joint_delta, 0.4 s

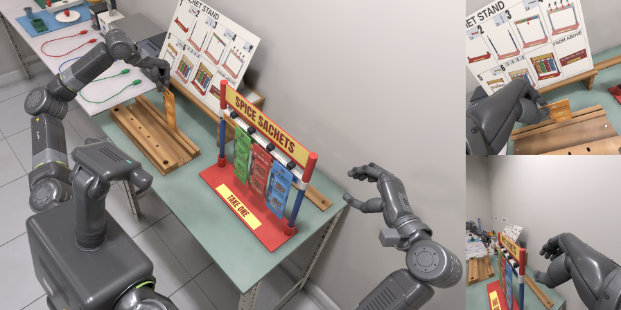R joints 125 62 -60 58 137 -81 -7, 539 -359 394, 8 78 -61, 75 36 56, 36, tips 15 21 124, 21 72 125, 4 72 125, -12 73 122, -27 75 109. L joints 129 65 -80 86 94 -83 32, 571 364 215, 1 -26 -97, -100 -6 1, 0, tips 15 -40 124, 16 -53 126, 6 -44 70, -10 -40 62, -21 -39 55. Torso joints 128. Base. Camera 13 -479 1003, 49 44 -75, 71 -70 5

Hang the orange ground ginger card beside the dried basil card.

R500500500500500500500501t500500500i500500500m500500500r500499500l500499500 L532463517459501457499500t501493497i501506497m500500495r500499497l500498498 B500500500
